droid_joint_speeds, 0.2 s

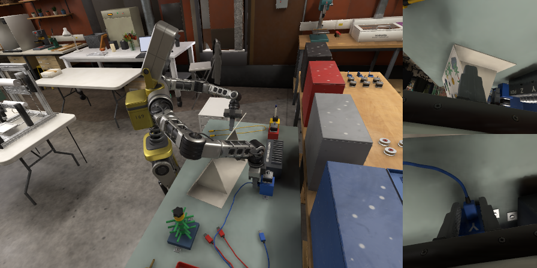R joints 101 76 -123 89 92 -66 45, 409 -481 923, 3 -2 -100, 54 84 0, 31. L joints 71 12 -80 68 111 -74 -75, 435 -77 970, -36 -56 -74, 84 -55 0, 0. Torso joints 483. Base. Camera 73 -1121 1719, 13 81 -57, 97 -23 -10

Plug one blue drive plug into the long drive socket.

[0.00, 0.00, 0.00, -0.01, 0.01, 0.00, -0.01, 0.70, 0.00, -0.01, 0.00, -0.01, 0.00, 0.00, 0.00, 1.00, 0.000, -0.001, 0.001, 0.00]
